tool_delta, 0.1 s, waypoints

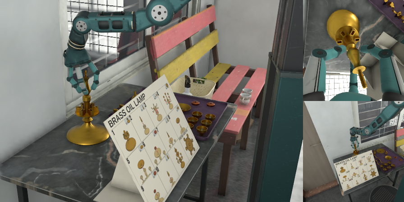R -225 526 1313, 25 96 -13, 86 -28 -42, 40, tips 0 -29 152, 24 14 152, -24 14 152. Base. Camera 718, 1 40 92, 100 -3 0

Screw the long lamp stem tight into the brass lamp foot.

R500500500500500500490t500508500i494496500m504497500 B500500500
